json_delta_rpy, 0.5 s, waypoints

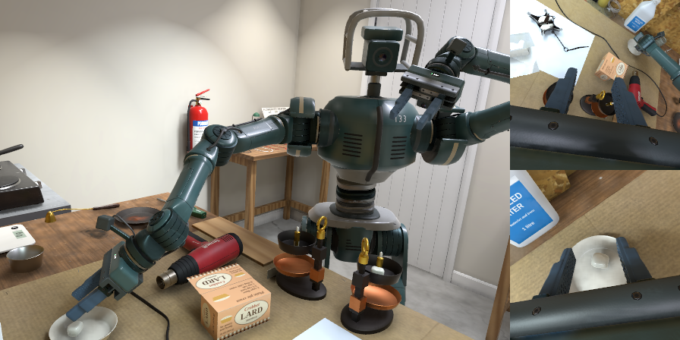R 626 -616 972, 29 -73 -62, -93 -37 0, 53. L 438 -19 1323, 56 -56 -61, -53 -81 25, 45. Base. Camera 1201 -262 1394, -97 -7 -25, -8 100 5

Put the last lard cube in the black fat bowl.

{"right": {"position": {"x": 3.1, "y": -7.5, "z": -48.4}, "rotation": {"roll": -0.2, "pitch": -0.4, "yaw": 0.4}, "grip": 0.40}, "left": {"position": {"x": 0.3, "y": -0.1, "z": -0.1}}, "base": {"forward": 0.0, "left": -0.1, "turn_left": 0.0}}
